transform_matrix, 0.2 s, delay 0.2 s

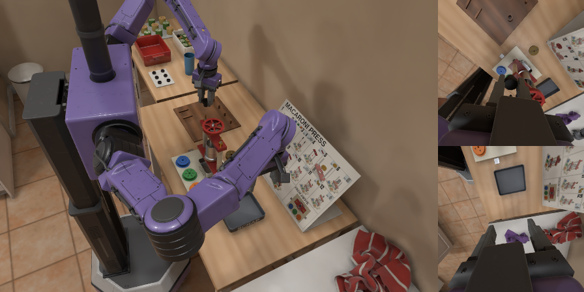R 439 -300 1108, -1 0 -100, 98 21 -1, 70. L 369 116 1077, -1 1 -100, 74 -68 -1, 27. Base. Camera 159 -769 1825, 20 64 -74, 97 -24 5
right matrix: -0.206 0.979 -0.006 0.439 0.979 0.206 0.001 -0.300 0.002 -0.006 -1.000 1.108; gripper: 0.070
left matrix: 0.676 0.737 -0.012 0.369 0.737 -0.676 0.007 0.116 -0.003 -0.014 -1.000 1.077; gripper: 0.027
base: 0.000 0.000 0.000

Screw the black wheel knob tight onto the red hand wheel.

right matrix: -0.206 0.979 -0.006 0.439 0.979 0.206 0.002 -0.300 0.003 -0.006 -1.000 1.108
left matrix: 0.383 0.924 -0.008 0.374 0.924 -0.383 -0.004 0.027 -0.006 -0.006 -1.000 1.093; gripper: 0.018
